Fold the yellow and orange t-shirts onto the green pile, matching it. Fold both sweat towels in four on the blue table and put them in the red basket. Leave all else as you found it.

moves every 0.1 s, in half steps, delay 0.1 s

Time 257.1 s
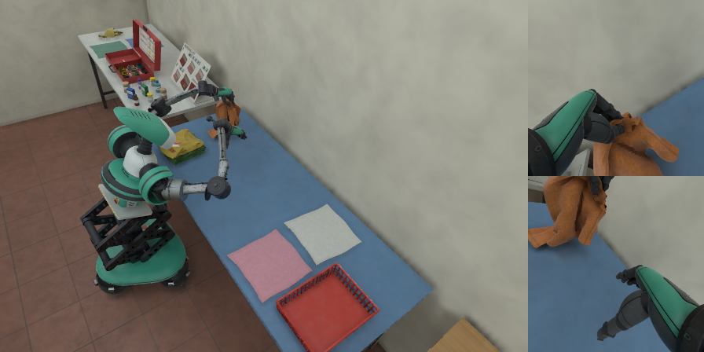C544 R479799619504600507560492579096t515488623i521605624m504606625r487607622l472603603e466793519 L470775682534592521424540449003t516465625i522447626m503448627r487452622l472451609e367787680

R502498436505492497500e483514429 L493442480509506488500e493478496
R504498439505492497500e480514435 L493444480509506488500e493476496
R503498443505492497500 L495446480507504487500
R504500447505494497500 L494450482505504489500
R503500451505494497500 L496454484506504491500
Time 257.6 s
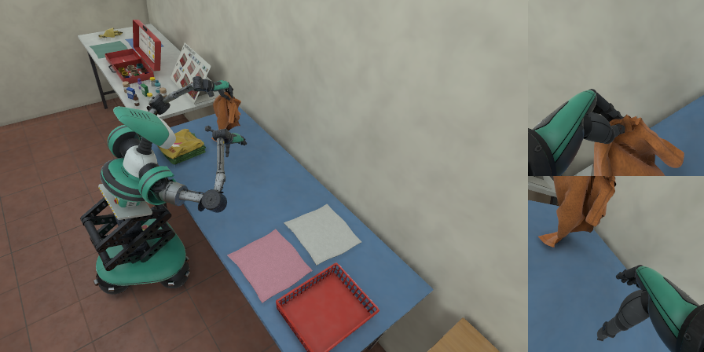C544 R480799603508599513554485583096t515488623i521605624m504606625r487607622l472603603e461797503 L469759676545585526427552456003t516465625i522447627m503448627r487452622l472451609e366782679

R502500453503494497500 L495456486506504491500
R501500457503494497500 L495460486506504491500
R501498473 L496474491504504493500
hold
hold
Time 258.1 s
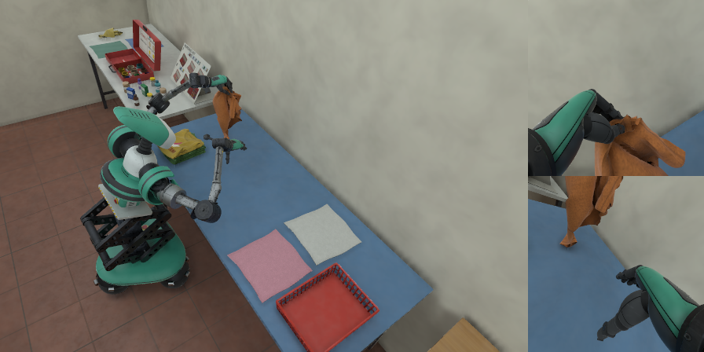C544 R480799594510598515551482584096t515488623i521605624m504606625r487607622l472603603e457799494 L469751674551582528428558461003t516465625i522447627m503447627r487452622l472451609e365780678

hold
hold
R499496498 L497496497
R499488498 L497488497
R497476497e498486501 L495474497e506488491
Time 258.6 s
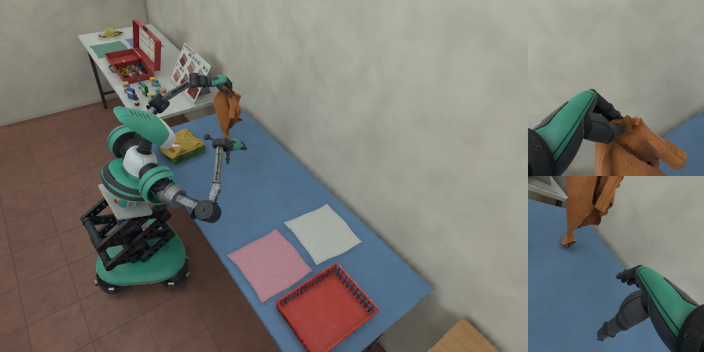C544 R480798594509598515551482584096t515488623i521605624m504606625r487607622l472603603e457799494 L469751674551582528428558461003t516465625i522447627m503447627r487452622l472451609e366780678

R497466497e496474501 L495462495e507480487
R497454497502500499500e492464500 L493452494501500498500e506470485
R497450497e493460502 L495450497e503466482
R496444499e495456505 L496444499502498499500e502458478
R498448499e493452502 L498448499e499454479
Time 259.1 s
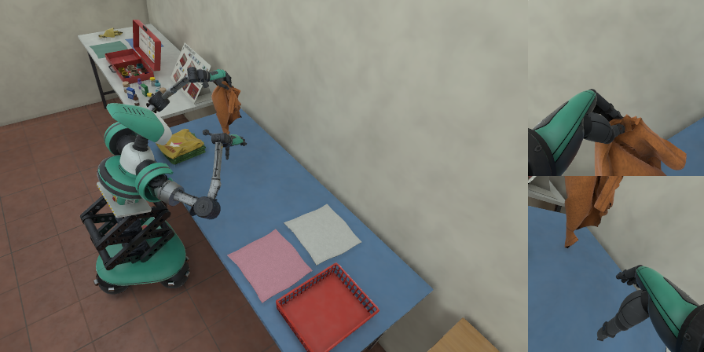C544 R480786594510598516550481584096t515488623i521605624m504606625r487607622l472603603e456790495 L467738673551581528429559461003t516465625i522447627m503447627r487452622l472451609e367772673

R500454500e492454500 L500454500e496458482
R500462500e492458500 L500462500e496462484
R500456500e492456500 L500456500e494458482
R498454499e490452499 L499452498e494454482
R498452499e490452499 L499452498e494454482
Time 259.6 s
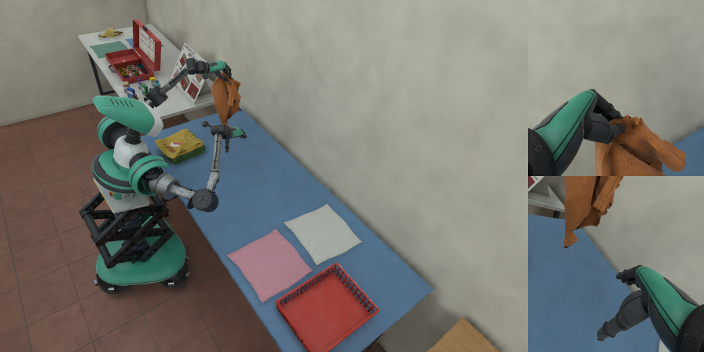C544 R480776594510598516550482584096t515488623i521605624m504606625r487607622l472603603e454778496 L467728673551581529429559461003t516465625i522447627m503447627r487452622l472451609e366761668

R500454500e490452499 L500454500e494454482
R500454500e490452499 L501454502e494452482
R499454502e492452500 L499454502e494452482
R500460500e492458500 L500460500e493460486
R500462500e492462500 L500464500e495462486
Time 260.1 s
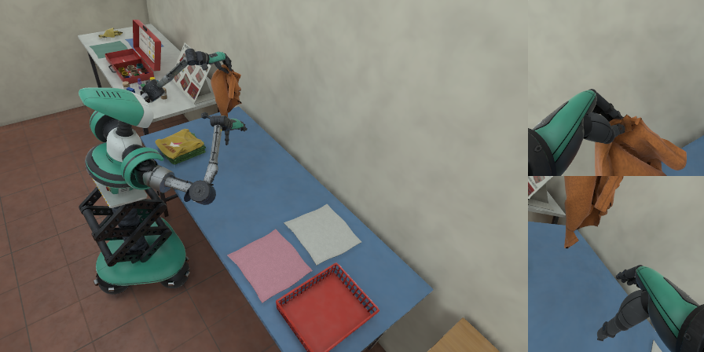C544 R480764594510598516551482584096t515488623i521605624m504606625r487607622l472603603e451766496 L467716673551581529429559461003t516465625i522447627m503447627r487452622l472451609e364749664

R500460500e491460502 L500460500e496458484
R500452500e493456504 L500452500e497452481
R500452500e493456504 L500452500500500500500e497452481
R499456502e493458504 L500458500e496454482
R499458502e493458502 L502456501e496454482
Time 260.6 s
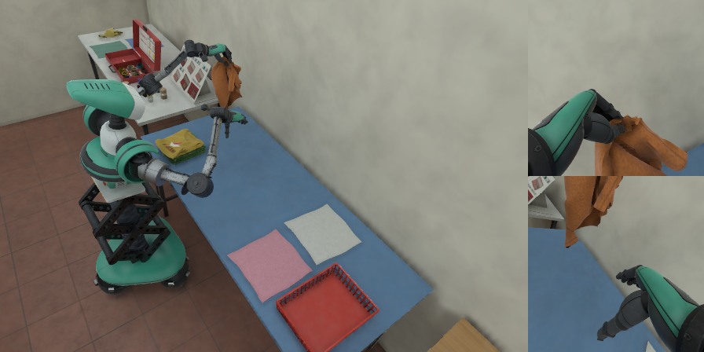C544 R480753594510598516551482584096t515488623i521605624m504606625r487607622l472603603e450756497 L468705673551581529429559461003t516465625i522447627m503447627r487452622l472451609e363737659

R500462500e493462502 L501462502e498460485
R500460500e495464505 L501462502500500500500e500460484
R500460500e494464507 L500460500e500460484
R502456501e494462507 L500458500e501456482
R502460501e494462507 L500458500500500500500e500458484
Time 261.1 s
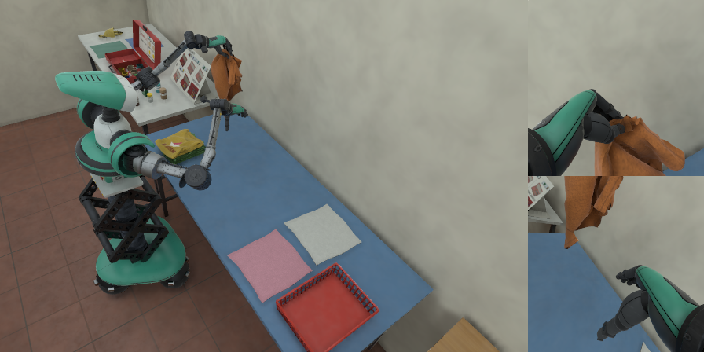C544 R480743594510598516551482584096t515488623i521605624m504606625r487607622l472603603e448746498 L468695674551581528429558461003t516465625i522447627m503447627r487452622l472451609e363727655

R500466500e495466505 L501466502e500464485
R500476500e495474505 L502478501e501474488
R501486502499500502500e498488508 L501488502e503488490
Re500500508 L502494501500500500500e504496493
Le505504495
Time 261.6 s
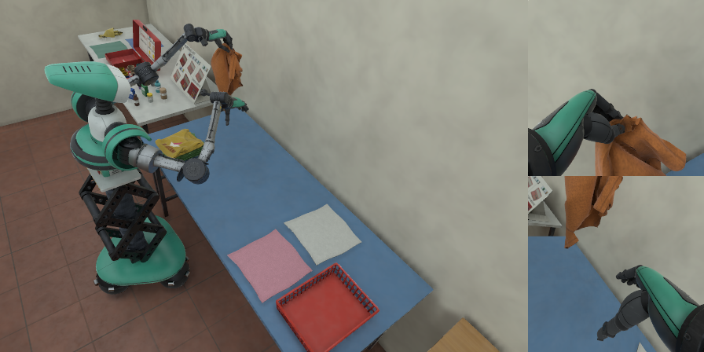C544 R480736594509598515551482584096t515488623i521605624m504606625r487607622l472603603e447741499 L468689674551581528429558461003t516465625i522447627m503447627r487452622l472451609e364721652

hold
hold
hold
hold
hold
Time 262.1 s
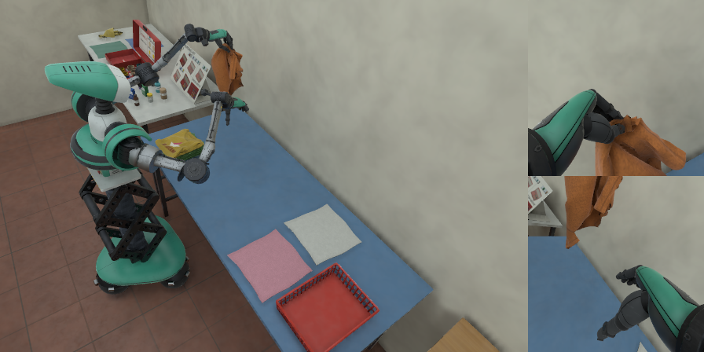C544 R480736594509598515551482584096t515488623i521605624m504606625r487607622l472603603e447742499 L469689674550582528428558461003t516465625i522447627m503447627r487452622l472451609e364721652

hold
B500498500
B499494499
B498487498
B496479497
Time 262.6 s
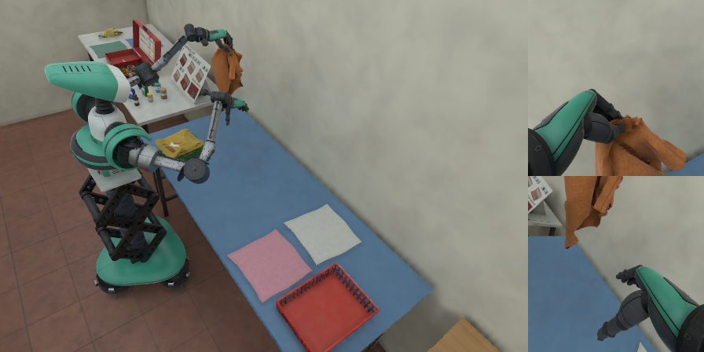C544 R481736594509598515551483584096t515488623i521605624m504606625r487607622l472603603e448742497 L469689673551582528428558461003t516465625i522447627m503447627r487452622l472451609e366721650

R502498492500500500500 B495472497
B494466496
B493460495
R501500498 B492455494
B491451493
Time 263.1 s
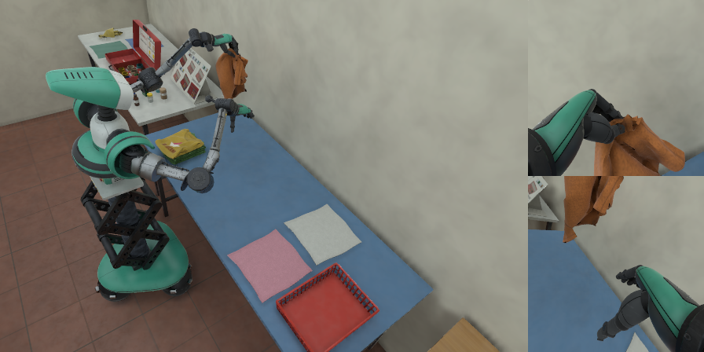C544 R490736576509599515552483584096t515488623i521605624m504606625r487607622l472603603e456742479 L479689656551582527428558462003t516465625i522447627m503447627r487452622l472451609e375721633

B491448493
B491445493
B490444493
B490444493
B490446493
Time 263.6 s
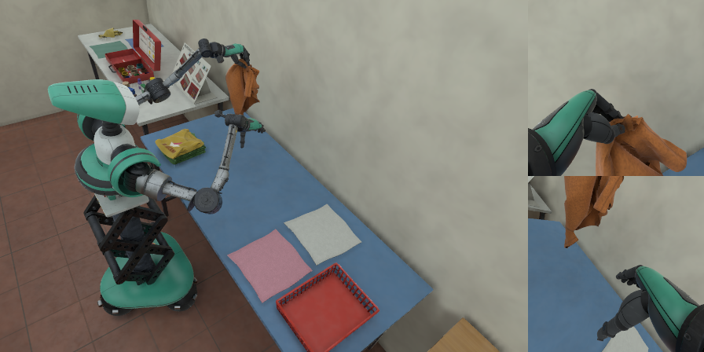C544 R504737545509598515554483582096t515488623i521605624m504606625r487607622l472603603e467742451 L496689625552582526427558464003t516465625i522447627m503447627r487452622l472451609e390721607

B491448493
B491451493
B492454494
B493459495
B494465496
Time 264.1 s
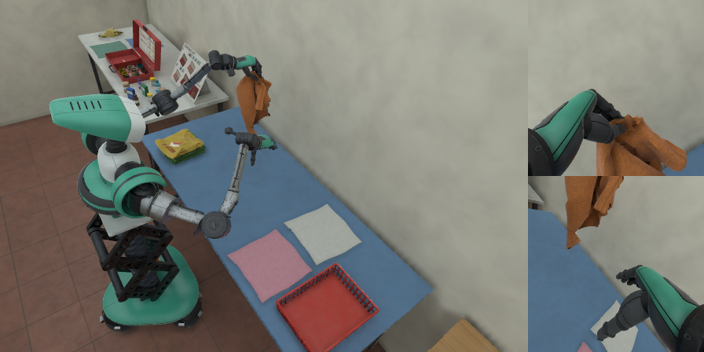C544 R515736521510598514556483581096t515488623i521605624m504606625r487607622l472603603e476742427 L508689601552582525426558465002t516465625i522447627m503447627r487452622l472451609e403721584

B495472496
B496478497
B498486498
B499493499
hold
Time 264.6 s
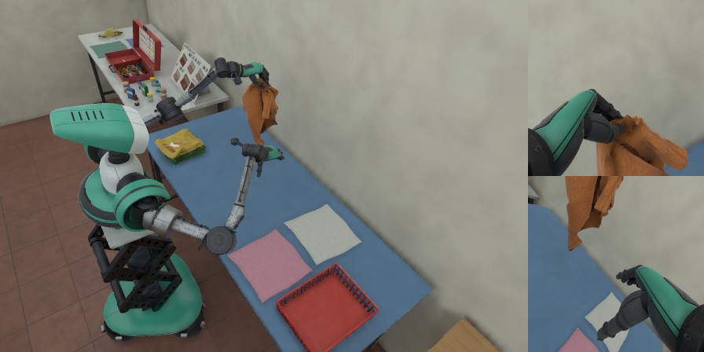C544 R520736508510598515557482580096t515488623i521605624m504606625r487607622l472603603e479742417 L515689588552582524426558466002t516465625i522447627m503447627r487452622l472451609e408721575

hold
hold
hold
hold
hold
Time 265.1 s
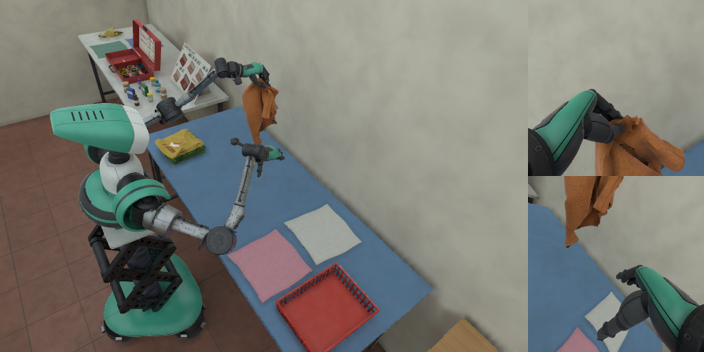C544 R520736509510598514557483580096t515488623i521605624m504606625r487607622l472603603e479742416 L514689589553582524426558466002t516465625i522447627m503447627r487452622l472451609e408721575

L498502499
L490514499499502502500
L482528497
L476538496499504504500
L474542495499504504500
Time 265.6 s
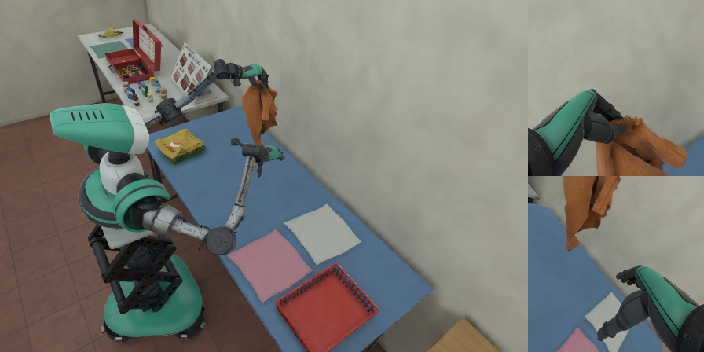C544 R520736509510598514557483580096t515488623i521605624m504606625r487607622l472603603e479742417 L512693588552582524425557467002t516465625i522447627m503447627r487452622l472451609e407727578

L472546495497506505500
L471548492497506505500
L471550492498506506500
L471550492498506506500
L470548494498506506500
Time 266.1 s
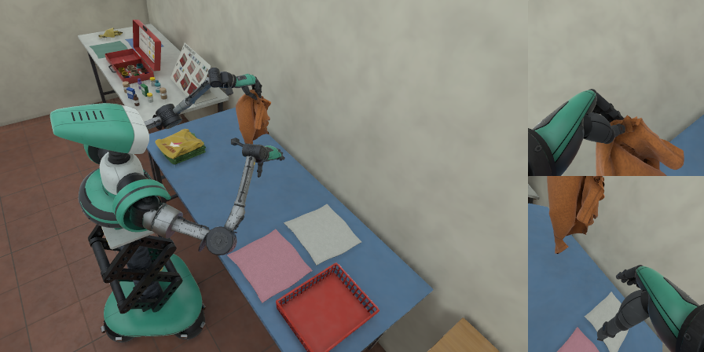C544 R520736509510598514557483580096t515488623i521605624m504606625r487607622l472603603e479742417 L505705587550585520421553470002t516465625i522447627m503448627r488452622l472451609e402739584

L472544495
L476540496499504504500
L480534497497504503500
L486522496
hold
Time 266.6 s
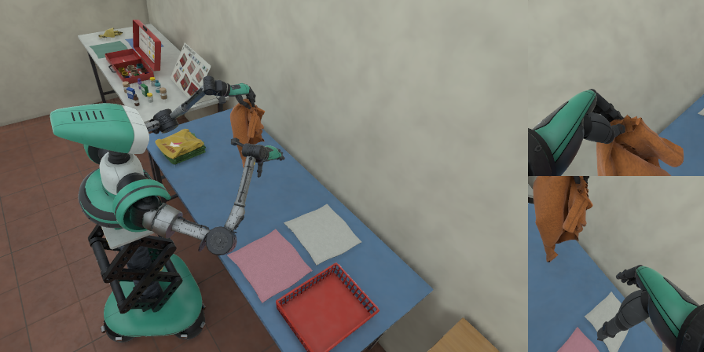C544 R520736509510598514557483580096t515488623i521605624m504606625r487607622l472603603e479742417 L499716585548586516419551472002t516465625i522447627m503448627r488452622l472451609e397747587

hold
L500498500501500502500
hold
hold
hold
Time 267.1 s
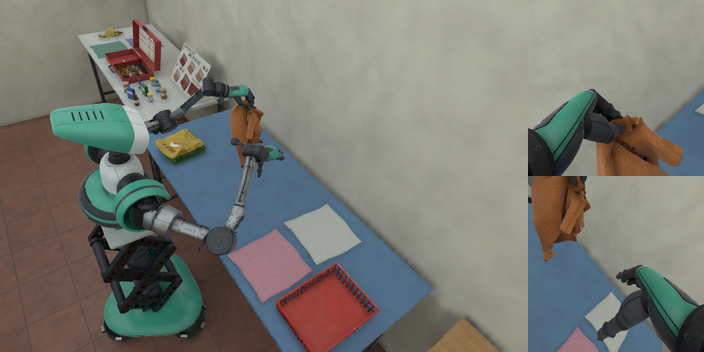C544 R520736509510598514557483580096t515488623i521605624m504606625r487607622l472603603e479742417 L498716585547587517418550472002t516465625i522447627m503448627r488452622l472451609e397747587

hold
hold
hold
hold
hold
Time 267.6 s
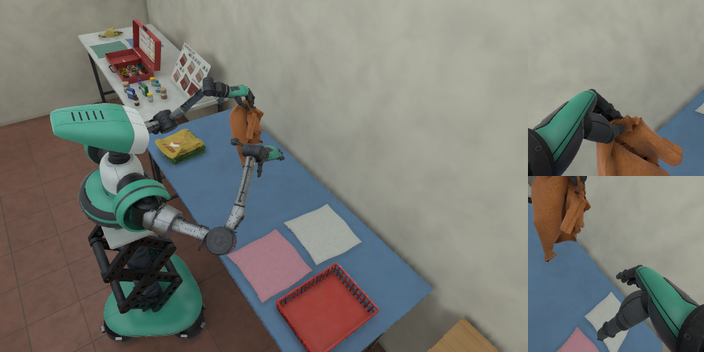C544 R520736509510598514557483580096t515488623i521605624m504606625r487607622l472603603e479742417 L498716585547587517418550472002t516465625i522447627m503448627r488452622l472451609e397747587

hold
hold
hold
hold
hold
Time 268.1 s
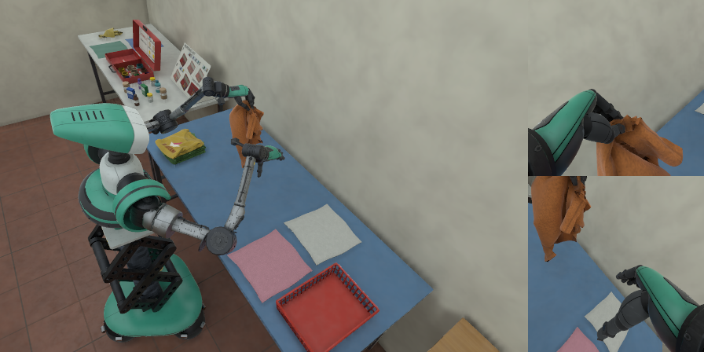C544 R520736509510598514557483580096t515488623i521605624m504606625r487607622l472603603e479742417 L498716585547587517418550472002t516465625i522447627m503448627r488452622l472451609e397747587

hold
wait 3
R497502503505502505500t500506502i500498501m500498500r500498500l500498501
R494506507510504511500t500512501i500493501m500493500r500493500l500494503
R494508509513506514500t500515501i500488501m500488500r500488500l500490505
R494506509514506516500t500511500i500488500m500488500r500488500l500489504
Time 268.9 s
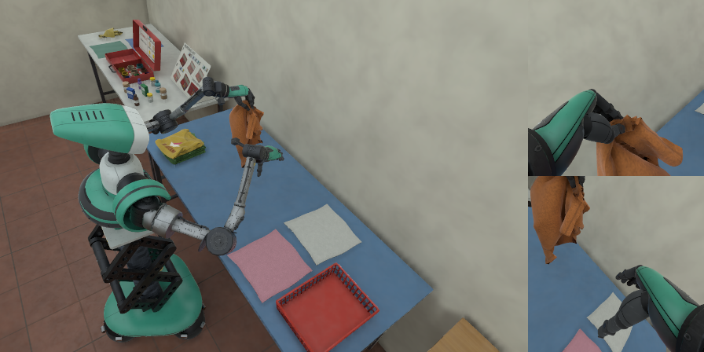C544 R519737510506598518559482579088t515497625i521599626m504601625r488602622l473597606e479743416 L498716585547587517418550472002t516465625i522447627m503448627r488452622l472451609e397747587

R493506511514508516500t500508500i500490500m500488500r500488500l500495502
R495506511514508516500i500496500m500495500r500495500l500497501
R493508513514506516500i500496500m500495500r500495500
R493508513514506516500t500503500i500499500m500499500
R493508513514508516500t500513499i500494500m500497500
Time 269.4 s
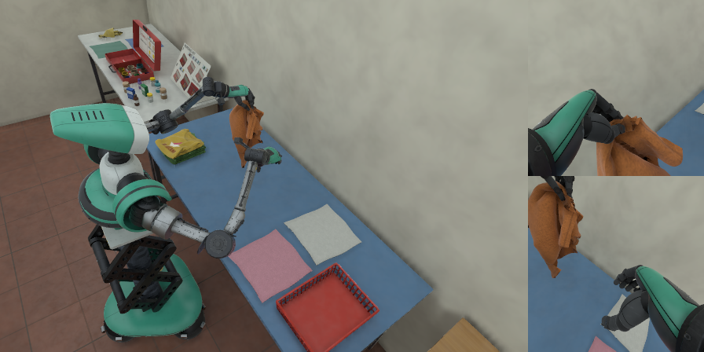C544 R517739514492595532567482572064t515508625i521587626m504588625r488587622l472589609e478746415 L498716585547587517418550472002t516465625i522447627m503448627r488452622l472451609e397747587

R494508513516508517500t500501500i500499500m500499500
R494508515516508519500t500496500m500498500
R492508514516508519500m500499500
R492508516518508519500t500497500
R491510518518508519500
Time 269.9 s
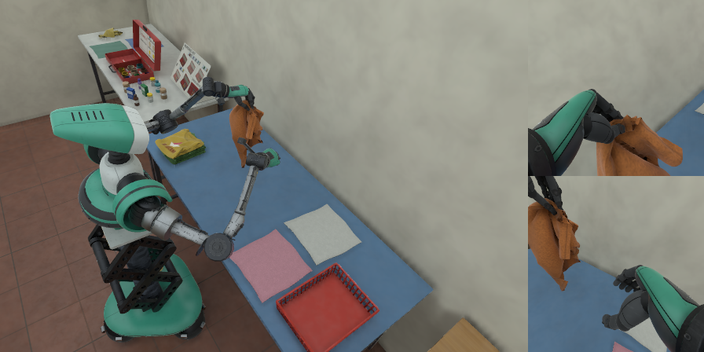C544 R515741517481588544574483565062t515508625i521585626m504586625r488586622l472588609e477749414 L498716585547587517418550472002t516465625i522447627m503448627r488452622l472451609e397747587

R491508518518508519500
R491508518518508519500
R491510520519508522500
R491510520519510522500
R490508522519510522500
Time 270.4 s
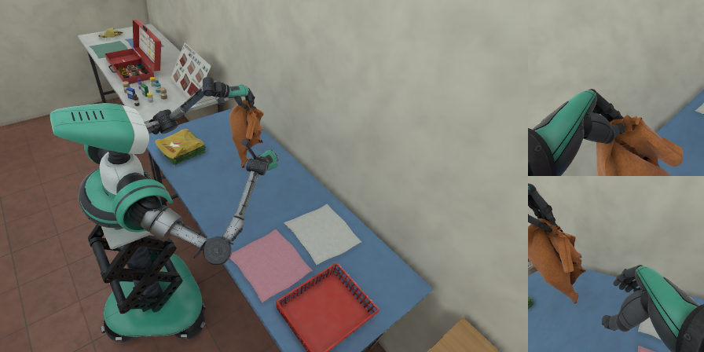C544 R512743523470575559581487557063t515508625i521586626m504586625r488586622l472588609e476753413 L498716585547587517418550472002t516465625i522447627m503448627r488452622l472451609e397747587

R490508522519510522500
R490508522522510518500e492514492
R490508522523510514500e489514487
R490508522524512512500
R489508524524514512500
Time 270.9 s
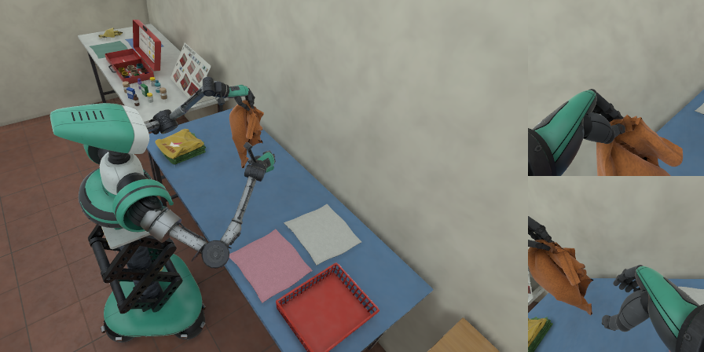C544 R510745530466556576588491546063t515508625i521586626m504586625r488586622l472588609e474757411 L498716585547587517418550472002t516465625i522447627m503448627r488452622l472451609e397747587

R489510524524514512500
R489508524524512512500
R489506524522510510500
R491506525522512510500
R491506527522512510500
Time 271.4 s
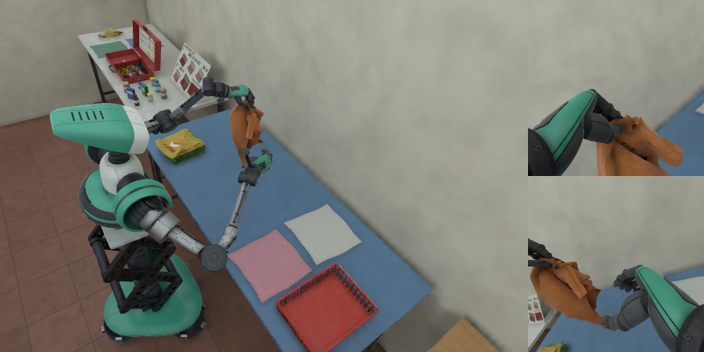C544 R508746537470536589593492535063t515508625i521586626m504586625r488586622l472588609e471764412 L498716585547587517418550472002t516465625i522447627m503448627r488452622l472451609e397747587

R491506525520510511500
R491506525518510511500
R493506525518510509500
R493506525518510509500
R494504523518510509500
